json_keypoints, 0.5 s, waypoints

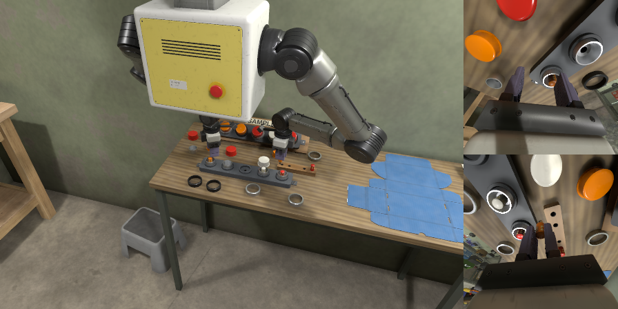R 274 -189 91, 1 0 -100, 100 -9 1, 16. L 244 102 74, 0 0 -100, -84 -54 0, 55. Base. Camera -797 -351 914, 75 26 -61, 32 -95 -1
{"right": {"points": [273.7, -188.4, 210.8, 256.6, -187.1, 90.7, 292.1, -190.3, 90.9]}, "left": {"points": [244.2, 101.6, 194.1, 212.5, 81.2, 74.2, 275.3, 121.9, 74.0]}, "base": [0.0, 0.0, 0.000]}

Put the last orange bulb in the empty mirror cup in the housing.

{"right": {"points": [223.6, -17.1, 218.2, 209.1, -15.2, 98.2, 238.8, -17.9, 98.2]}, "left": {"points": [290.4, 215.3, 181.0, 262.7, 189.5, 61.1, 317.3, 240.6, 60.9]}}
